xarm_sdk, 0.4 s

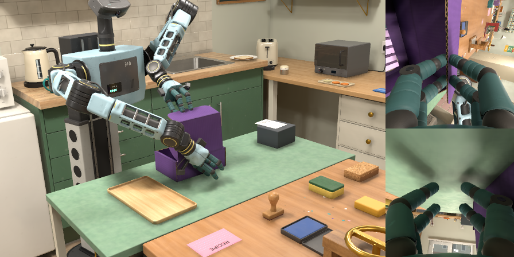R 610 -35 33, 25 63 -74, -96 26 -10, 30, tips 19 -23 131, 19 23 131, -19 23 131, -19 -23 131. L 476 -18 226, 83 -22 -51, 50 -13 86, 0, tips 19 5 129, 19 -8 131, -19 -8 131, -19 5 131. Base. Camera 1486 -1147 653, -62 72 -31, 76 65 -4
right.set_servo_cartesian([609.6, -35.5, 33.0, -172.1, 41.9, -99.8])
right.set_gripper_position(228)
right.move_thumb(18.8, -22.8, 131.2)
right.move_index(18.6, 23.3, 131.5)
right.move_middle(-18.6, 22.8, 131.1)
right.move_ring(-18.6, -23.3, 131.1)
left.set_servo_cartesian([475.8, -17.6, 225.6, 120.9, 0.0, 75.3])
left.set_gripper_position(0)
left.move_thumb(18.5, 5.2, 129.4)
left.move_index(18.6, -7.7, 130.5)
left.move_middle(-18.6, -7.7, 130.7)
left.move_ring(-18.6, 5.5, 130.5)
base.move(0.0, 0.0, 0.0)

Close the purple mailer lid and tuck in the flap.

right.set_servo_cartesian([609.8, -34.7, 32.3, -172.0, 41.9, -99.8])
right.set_gripper_position(227)
right.move_thumb(18.8, -22.3, 131.4)
right.move_middle(-18.6, 24.5, 131.1)
right.move_ring(-18.6, -23.4, 131.7)
left.set_servo_cartesian([474.2, -17.7, 194.1, 117.7, 0.1, 75.4])
left.move_thumb(18.5, -10.3, 121.2)
left.move_index(18.6, 19.0, 113.5)
left.move_middle(-18.6, 19.7, 113.5)
left.move_ring(-18.6, -20.3, 114.7)
base.move(-0.1, 0.1, 0.0)
